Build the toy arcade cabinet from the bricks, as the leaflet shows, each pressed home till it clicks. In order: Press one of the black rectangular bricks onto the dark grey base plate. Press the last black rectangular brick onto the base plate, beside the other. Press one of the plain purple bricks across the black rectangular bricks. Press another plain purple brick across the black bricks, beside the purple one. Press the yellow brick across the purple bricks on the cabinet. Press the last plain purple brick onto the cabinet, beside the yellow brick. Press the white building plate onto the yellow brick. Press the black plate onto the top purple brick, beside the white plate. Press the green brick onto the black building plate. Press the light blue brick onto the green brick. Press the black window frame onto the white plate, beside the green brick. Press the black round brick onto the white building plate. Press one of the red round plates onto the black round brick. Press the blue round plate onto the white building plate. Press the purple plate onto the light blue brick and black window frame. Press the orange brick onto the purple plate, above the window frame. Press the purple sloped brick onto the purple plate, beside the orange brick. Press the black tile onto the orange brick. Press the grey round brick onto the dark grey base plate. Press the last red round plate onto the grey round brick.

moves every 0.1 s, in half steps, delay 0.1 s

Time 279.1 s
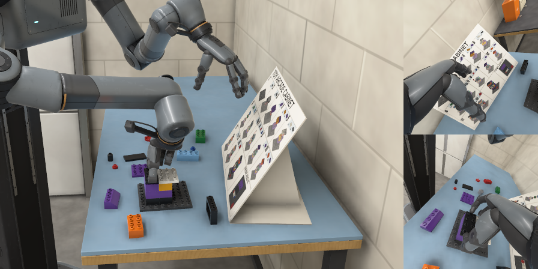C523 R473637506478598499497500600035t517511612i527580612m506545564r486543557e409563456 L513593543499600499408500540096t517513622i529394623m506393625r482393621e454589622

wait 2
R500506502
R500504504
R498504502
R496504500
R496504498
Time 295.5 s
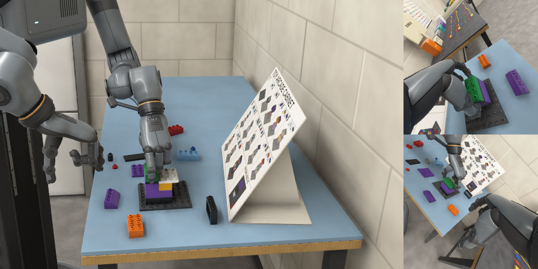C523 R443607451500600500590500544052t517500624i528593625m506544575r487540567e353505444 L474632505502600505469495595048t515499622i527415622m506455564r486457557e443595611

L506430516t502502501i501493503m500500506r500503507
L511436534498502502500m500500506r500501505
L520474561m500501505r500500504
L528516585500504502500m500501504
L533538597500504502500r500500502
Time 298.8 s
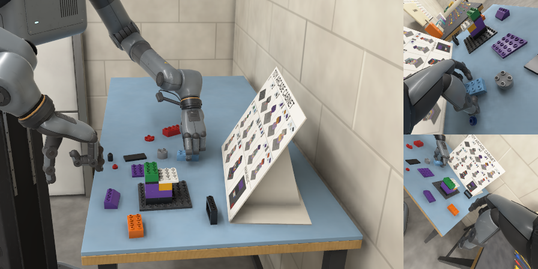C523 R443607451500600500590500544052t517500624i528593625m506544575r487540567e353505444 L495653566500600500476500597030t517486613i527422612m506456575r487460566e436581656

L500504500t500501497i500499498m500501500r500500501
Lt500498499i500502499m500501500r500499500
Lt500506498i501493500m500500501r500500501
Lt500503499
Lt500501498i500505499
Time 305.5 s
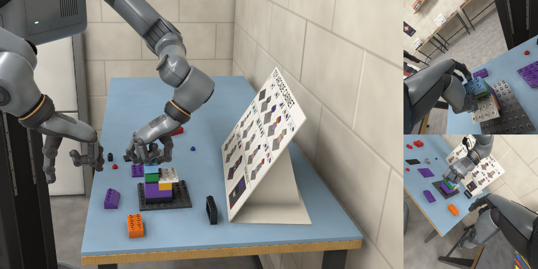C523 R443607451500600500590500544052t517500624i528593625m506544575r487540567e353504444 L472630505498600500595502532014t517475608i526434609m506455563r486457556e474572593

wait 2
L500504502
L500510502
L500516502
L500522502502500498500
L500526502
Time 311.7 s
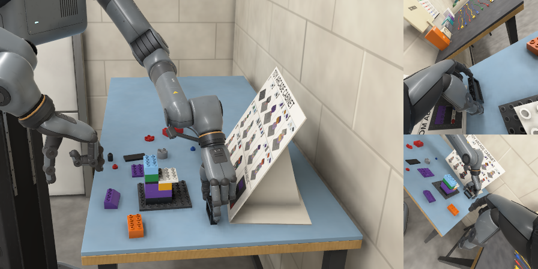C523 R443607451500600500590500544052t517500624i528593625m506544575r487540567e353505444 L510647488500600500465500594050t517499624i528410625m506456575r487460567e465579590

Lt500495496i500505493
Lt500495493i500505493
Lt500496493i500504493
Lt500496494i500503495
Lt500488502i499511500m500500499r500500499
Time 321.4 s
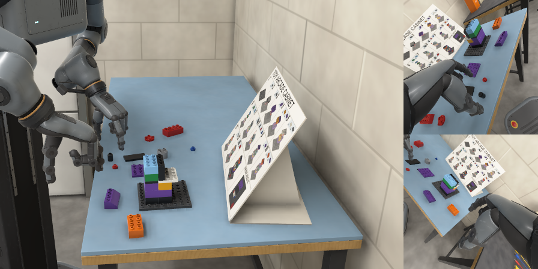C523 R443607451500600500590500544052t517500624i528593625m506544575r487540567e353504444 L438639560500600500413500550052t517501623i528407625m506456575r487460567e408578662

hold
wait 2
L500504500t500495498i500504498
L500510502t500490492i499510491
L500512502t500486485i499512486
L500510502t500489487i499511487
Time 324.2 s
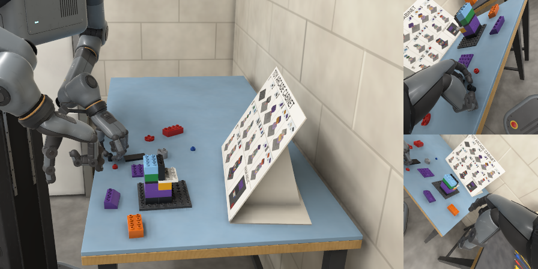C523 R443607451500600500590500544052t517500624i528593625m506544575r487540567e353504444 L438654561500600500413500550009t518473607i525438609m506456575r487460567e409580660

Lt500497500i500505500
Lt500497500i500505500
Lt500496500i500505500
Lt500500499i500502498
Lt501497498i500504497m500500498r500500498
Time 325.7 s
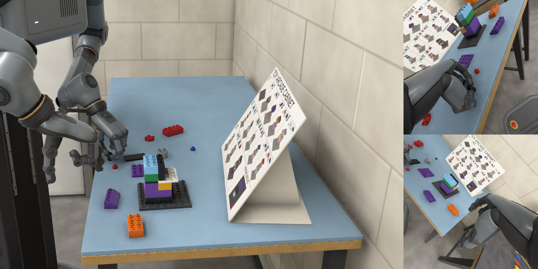C523 R443607451500600500590500544052t517500624i528593625m506544575r487540567e353504444 L438651561500600500413501550003t517469607i525444609m506456566r487459558e408580660

L515446482500504498500
L543458469500506498500
L573468464m500499499r500499499e543528471
L595472463500502500500e557528468
L601472463500508500500e567524468
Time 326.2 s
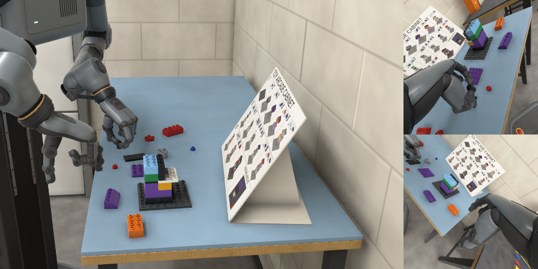C523 R443607451500600500590500544052t517500624i528593625m506544575r487540567e353504444 L452640553501600500415501552004t517469607i525444609m506455564r486458556e416585655

L597472461500514498500e577516470
L593470455500520498500
L591468447498526498500
L586468440498532498500
L582470432500536500500
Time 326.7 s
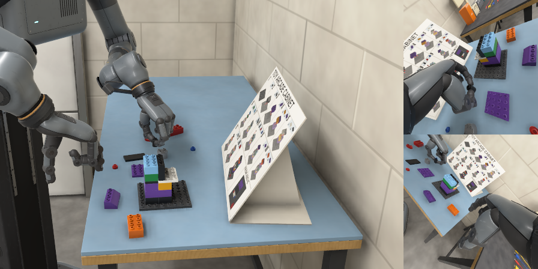C523 R443607451500600500590500544052t517500624i528593625m506544575r487540567e353504444 L477632539503600499428503569004t517469607i525444609m506455563r486457556e439587646

L572472422500542500500
L558476414498546500500e602472443
L541484405498552500500
L523494403498556500500
L504504412496554500500
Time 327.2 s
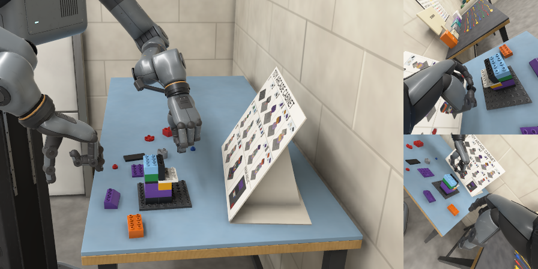C523 R443607451500600500590500544052t517500624i528593625m506544575r487540567e353504444 L492626515502600498467503594004t517469607i525444609m506455563r486457556e466580628

L488514428498548500500
L483520448498540500500
L481522467498532500500
L488520482498524500500
L494516490498516500500
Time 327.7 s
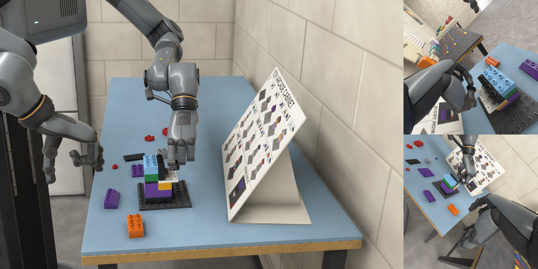C523 R443607451500600500590500544052t517500624i528593625m506544575r487540567e353504444 L488631501501600496502504600004t517469607i525444609m506455563r486457556e475574616

hold
L498504500500502502500
hold
hold
Li500508495
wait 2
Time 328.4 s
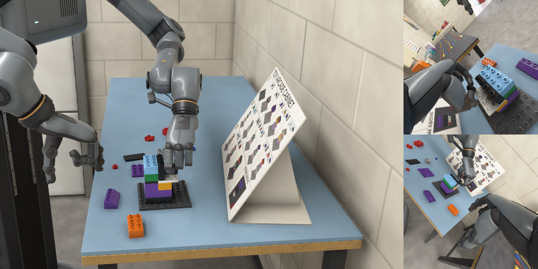C523 R443607451500600500590500544052t517500624i528593625m506544575r487540567e353504444 L488632501500600495506505600004t517470607i525444609m506455563r486457556e475574615

L500506502500500502500
L500512504500500504500
L498512504
L500510502
L500510502
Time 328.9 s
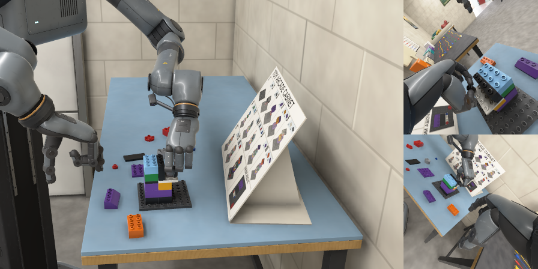C523 R443607451500600500590500544052t517500624i528593625m506544575r487540567e353504444 L488634501498600495505505600004t517470607i525444609m506455563r486457556e475574615

L500510500
hold
hold
hold
L498504502
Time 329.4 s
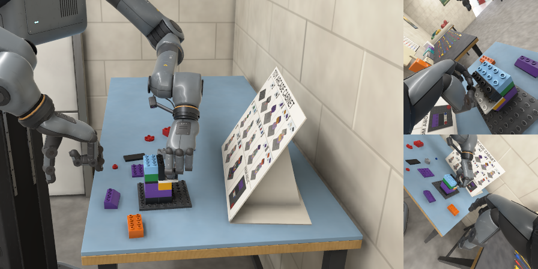C523 R443607451500600500590500544052t517500624i528593625m506544575r487540567e353504444 L488635501498600495505505600004t517470607i525444609m506455563r486457556e475574614

L498504504
L496504504
L496504502
L498504498
L500504498
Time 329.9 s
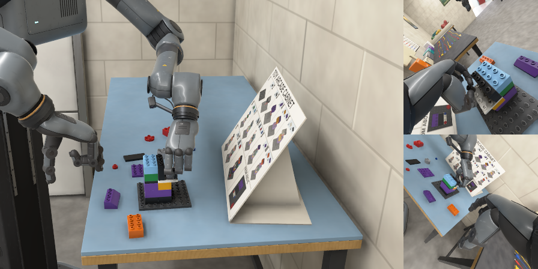C523 R443607451500600500590500544052t517500624i528593625m506544575r487540567e353504444 L487636502499600495505505600004t517470607i525444609m506455563r486457556e474575615

hold
L502502500
hold
L500504502
L500506502
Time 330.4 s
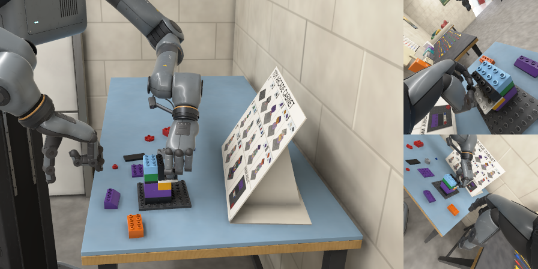C523 R443607451500600500590500544052t517500624i528593625m506544575r487540567e353504444 L488636502499600495506505600004t517470607i525444609m506455563r486457556e474575615

L500512500
L500514500
L500516502502500500500
L500520502
L500522502504500502500
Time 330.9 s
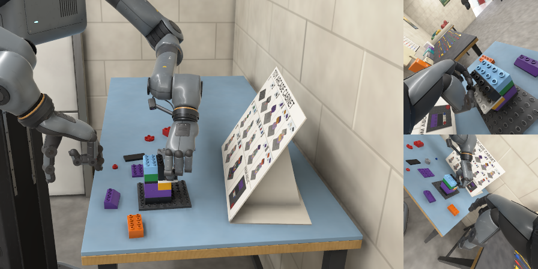C523 R443607451500600500590500544052t517500624i528593625m506544575r487540567e353504444 L488637501499600495506505600004t517470606i525444608m506455563r486457556e474575614

Li499507497
hold
R502502498 L498520500
hold
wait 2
L498510500t501497500i500504499
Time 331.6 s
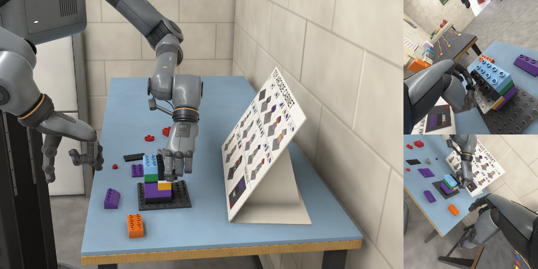C523 R443607451500600500590500545052t517500624i528593625m506544575r487540567e353504444 L488637501499600496506504600004t517470606i525443608m506455563r486457556e474575613

L498502500t500499500i500501500
L498500500t500501500i500499500
Lt500502500i500498500
L500502502t500503500i500498499
L500496502t500504501i500497500
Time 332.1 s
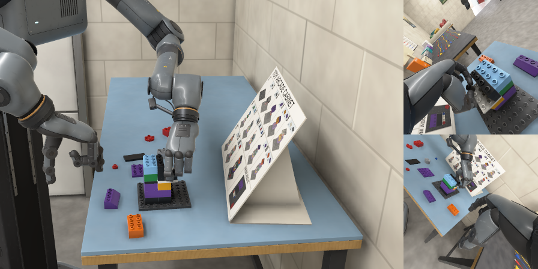C523 R443607451500600500590500544052t517500624i528593625m506544575r487540567e353504444 L487637501498600497506503600006t517471607i525442609m506455563r486457556e474575614

L500470500t500509502i501490500m500501504r500501504
L498442502500498498500t501506501m500500506r500501505
L485426518500482498500t501502500m500500506r500500506
L465426537502464500500t500498500m500500506r500501506
L444454558502454500500t500498500i500499501m500500505
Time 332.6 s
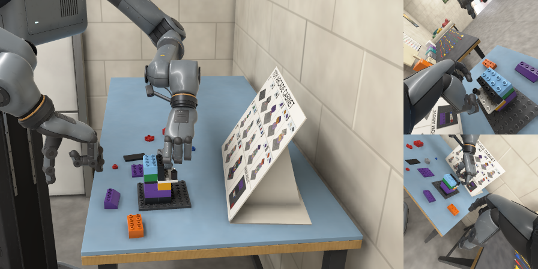C523 R443607451500600500590500544052t517500624i528593625m506544575r487540567e353504444 L485624504499600497496503600018t517478608i526432608m506456570r487458562e474575621

L430484574502450500500m500501504r500501503
L424508580502452500500
L426520578502454500500m500500501r500500501
L426530576502454500500
L426536576502456500500e403524555
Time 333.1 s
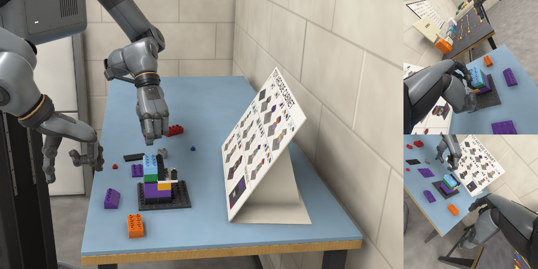C523 R443607451500600500590500545052t517500624i528593625m506544575r487540567e353504444 L467623524500600498453502588017t517477608i526431609m506456575r487459566e451586639

L428540572502458500500e405514553
L432546570502458500500e403506547
L438548564502462500500e411500539
R500500500 L447548553502466500500e427498528
L461544541502472500500
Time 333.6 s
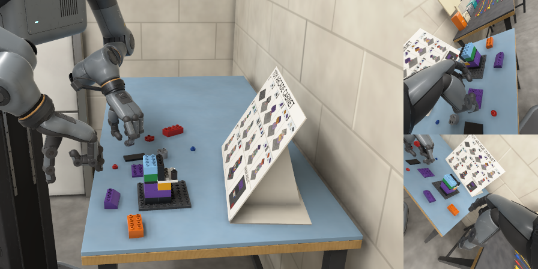C523 R443607451500600500590500544052t517500624i528593625m506544575r487540567e353504444 L449634543500600499423501564017t517477608i526431609m506456575r487459566e427587651

L473538529502478500500
L482530516502484500500
L490524508502488502500
L496512504
hold
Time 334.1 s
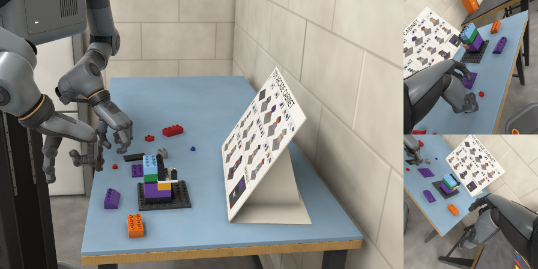C523 R443607451500600500590500544052t517500624i528593625m506544575r487540567e353504444 L443642549500600500413500549017t517477608i526431609m506456575r487459566e419587652

hold
hold
L500500500
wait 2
L500514500
L502526500
L502532500
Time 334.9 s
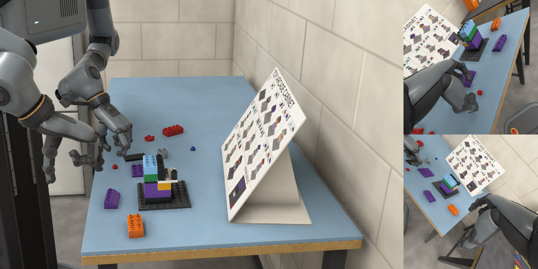C523 R443607451500600500590500544052t517500624i528593625m506544575r487540567e353504444 L443645549500600500413500550017t517477608i526431609m506456575r487459566e419587651

L500534500
L500532502
L500528502
L500522500e508500498
L500516500
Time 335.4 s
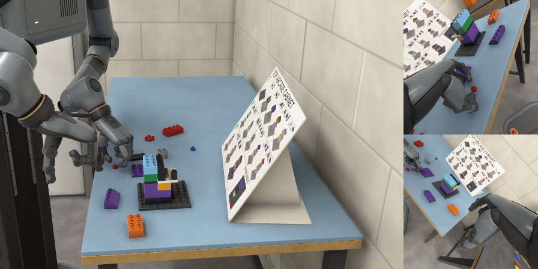C523 R443607451500600500590500545052t517500624i528593625m506544575r487540567e353504444 L443653549500600500413500550017t517477608i526431609m506456575r487459566e420588650

L500512500
L500508500
hold
hold
L500502500t500497500i500503500
L500504500t500495500i499505500
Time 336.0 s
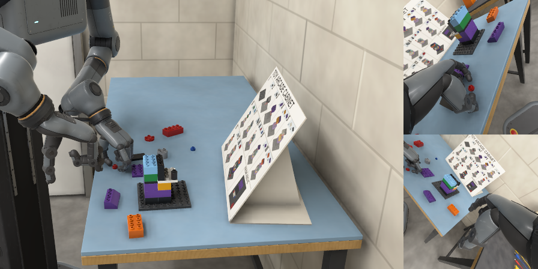C523 R443607451500600500590500544052t517500624i528593625m506544575r487540567e353504444 L443655549500600500413500550016t517476608i526431609m506456575r487459566e420588650

Li499505500
Li499505500
Li499505500
Lt500498500i499505500
Lt500498500i499505500
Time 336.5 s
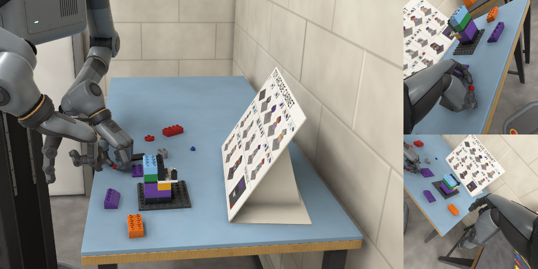C523 R443607451500600500590500544052t517500624i528593625m506544575r487540567e353504444 L443655549500600500413500549007t517471607i525440609m506456575r487459566e420588650

Lt500497500i499505500
L500502502500500498500t500499500i500502500
Li500501499
L500504502500500500500t501497499i500503498m500500497r500500497
Lt501497499i500503498
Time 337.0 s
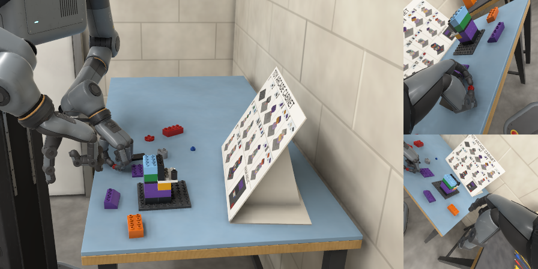C523 R443607451500600500590500544052t517500624i528593625m506544575r487540567e353504444 L443655549501600500413501549004t517470607i525442609m506456574r487459566e420588650

Lt501496499i500505498m500500497r500500497
Lm500500497r500500497
Lt500496499m500500497
Lm500500497r500500497
hold
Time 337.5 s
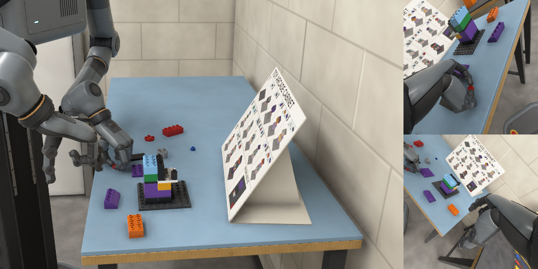C523 R443607451500600500590500544052t517500624i528593625m506544575r487540567e353504444 L443655549501600500413501549003t517469607i525443609m506456569r487459561e420588650

Lm500500497r500499497
L500498500
L506476494500506500500
L516448484500512500500m500500497r500499498
L531432467500516500500
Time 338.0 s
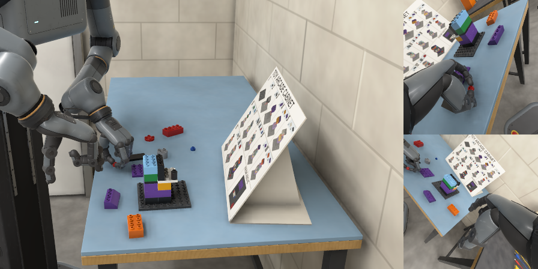C523 R443607451500600500590500544052t517500624i528593625m506544575r487540567e353504444 L445650547501600500415501553003t517469607i525443609m506456565r487458558e422588650

L547426453500518500500e553510474
L556428442500520502500
L560434438500522502500
L562438434500522500500t501495499i499505498m500499500
L564444434500520500500
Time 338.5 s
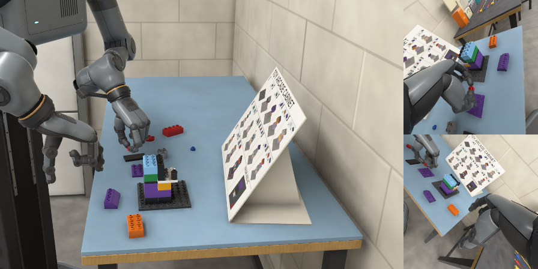C523 R443607451500600500590500544052t517500624i528593625m506544575r487540567e353504444 L460631532500600500427500569003t517469607i525443609m506456563r486458556e438591639

L566448432500520500500e574496438
L568454430500522500500e578488436
L570466428500522500500e570482438
L570476428498522500500
L564496436498522500500
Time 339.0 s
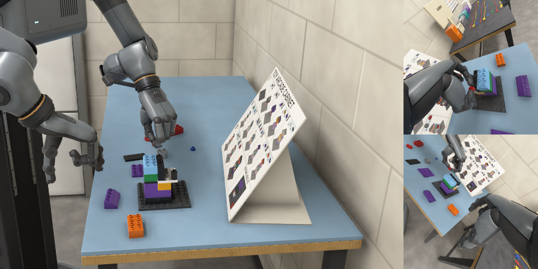C523 R443607451500600500590500544052t517500624i528593625m506544575r487540567e353504444 L479620512500600500443500582003t517469608i525444609m506455564r486458556e457587621

L555514446498520500500
L537530463498516500500
L523538479498510500500
L512536492498506500500
L504526498
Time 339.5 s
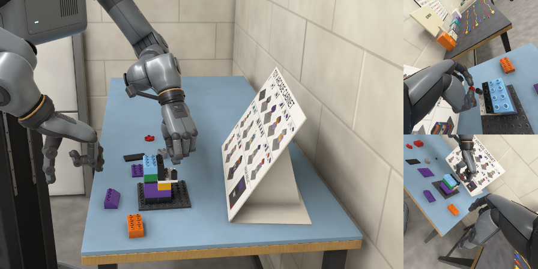C523 R443607451500600500590500544052t517500624i528593625m506544575r487540567e353504444 L488628502499600500455500589003t517469608i525444609m506455564r486458556e463584614

L500514500500500498500
L500504500
L500500500500500500500
hold
L500500502
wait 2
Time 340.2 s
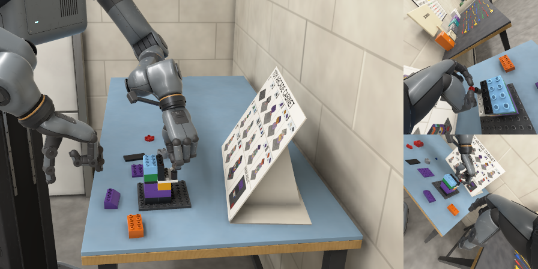C523 R443607451500600500590500544052t517500624i528593625m506544575r487540567e353504444 L488629502500600500455500589003t517469608i525444609m506455564r486458556e463585614

hold
L498504498496502506500
L498506496492502510500
L500506496
L500506498498500502500
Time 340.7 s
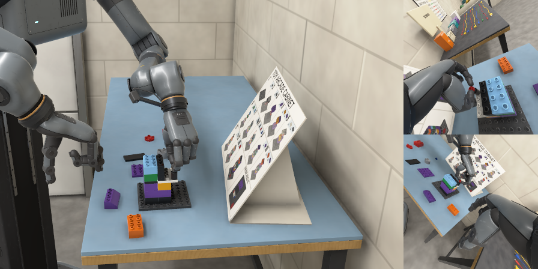C523 R443607451500600500590500544052t517500624i528593625m506544575r487540567e353504444 L488630502495600496456501590003t517469608i525444609m506455564r486458556e463585614

L498508500
L498508500
L498508500
hold
hold
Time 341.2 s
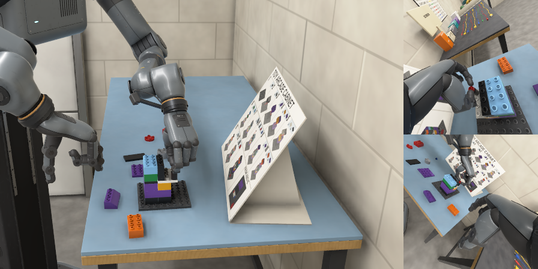C523 R443607451500600500590500544052t517500624i528593625m506544575r487540567e353504444 L488631501495600496456502590003t516469608i525443609m506455564r486458556e462585614

L498504502
L496504504
L496504502
L496502498t502495498
L498502498
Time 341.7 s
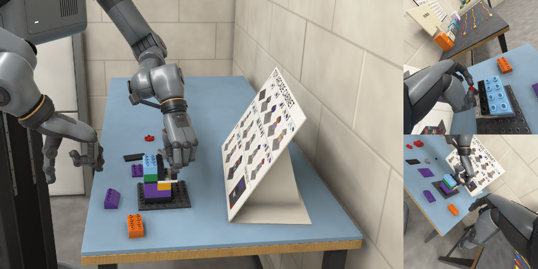C523 R443607451500600500590500544052t517500624i528593625m506544575r487540567e353504444 L487631501495600496456502590003t516469608i525444609m506455564r486458556e462585614

L502502498
L504502500
hold
L502502502
L500502502
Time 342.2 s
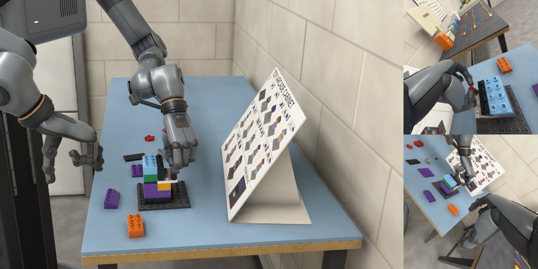C523 R443607451500600500590500544052t517500624i528593625m506544575r487540567e353504444 L487631501495600496456502590003t517469608i525443609m506455564r486458556e462585614

L500506502
L500510502502500500500
L500514502
L500514500502500502500
L500516500
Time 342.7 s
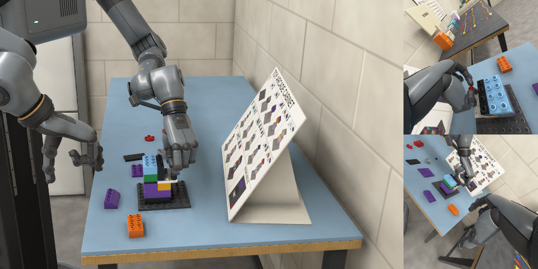C523 R443607451500600500590500544052t517500624i528593625m506544575r487540567e353504444 L487632501495600496456501590003t517469607i525443609m506455564r486458556e462585614

L500518500
hold
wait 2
L500508500t501498500i500503498
L500500500t500500501i500501500
L500500500t500501500i500499500
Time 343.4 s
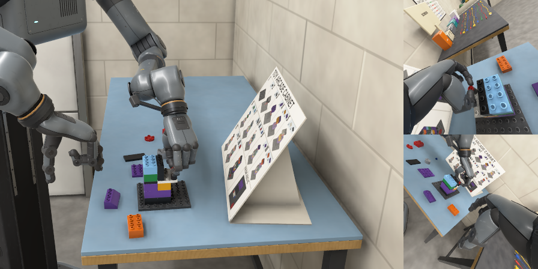C523 R443607451500600500590500544052t517500624i528593625m506544575r487540567e353504444 L487633501494600497456500590004t517469606i525443609m506455564r486458556e462585614

Lt500502500i500498500
Lt500503500i500497500
L500496502t500504500i500497500
L500472502t500508501i501489500m500501504r500501504
L500452510502500498500t500505501m500500506r500502506
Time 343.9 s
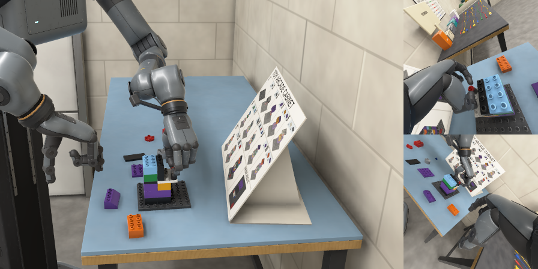C523 R443607451500600500590500544052t517500624i528593625m506544575r487540567e353504444 L487630502494600497456500590012t517475607i525438609m506455564r487458557e463585614

L505458546502498498500t500502501m500500506r500502507
L510474582i500498500m500500506r500501506e500488578
L511494602502498498500m500501505r500500504e493486594
L513506606m500501504
L513516604502498500500r500500501
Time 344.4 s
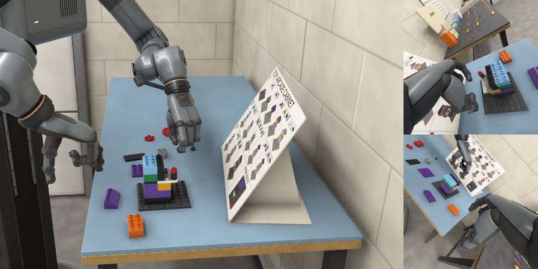C523 R443607451500600500590500544052t517500624i528593625m506544575r487540567e353504444 L490625523496600498454500589017t517477608i526431609m506456574r487460566e461581634

L513518600502498500500m500500501r500500501
L511520598502498498500
L511522600502498498500
L511524600
L513526600500498500500
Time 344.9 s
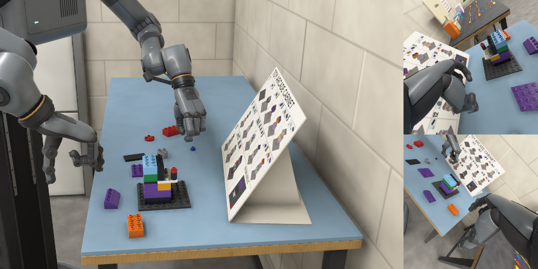C523 R443607451500600500590500544052t517500624i528593625m506544575r487540567e353504444 L493630550498600499453500588017t517477608i526431609m506456575r487460567e453572657

L513528596500496498500
L511530592502498498500
L508528582
L508526572502498500500
L508524556502498498500
